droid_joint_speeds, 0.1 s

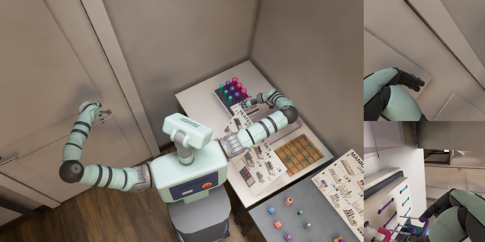R joints 23 99 -58 85 -20 63 -8, 398 -491 111, 66 13 -74, -17 99 2, 17, tips 12 18 104, 12 58 105, 5 37 54. L joints 5 135 12 112 131 -58 50, 441 330 414, 0 0 -100, -100 0 0, 81, tips 13 10 103, 18 -89 104, 3 -90 105. Torso joints 275. Base. Camera -431 72 1617, 49 -9 -87, -32 -95 -8

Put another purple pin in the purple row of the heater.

[0.26, -0.04, -0.09, -0.07, -0.52, 0.12, 0.54, 0.97, 0.000, 0.000, 0.000, 0.000, 0.000, 0.000, 0.000, 0.000, 0.000, 0.00, 0.00, 0.00, 0.00, 0.00, 0.00, 0.00, 0.00, 0.000, 0.000, 0.000, 0.000, 0.000, 0.000, 0.000, 0.000, 0.000, 0.000, 0.000, 0.000, 0.00]
